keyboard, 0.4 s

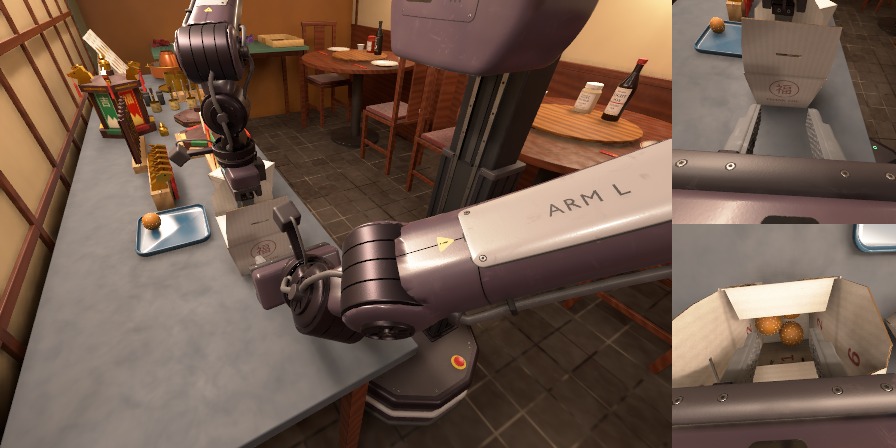R -171 359 487, -2 100 2, -48 -3 88, 50. L -86 341 348, -42 47 78, 88 0 48, 46. Base. Camera 1237, 1 61 79, 100 -2 0

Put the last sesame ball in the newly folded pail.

R> a78 r14 s17 k1 j3 z6 L> s1
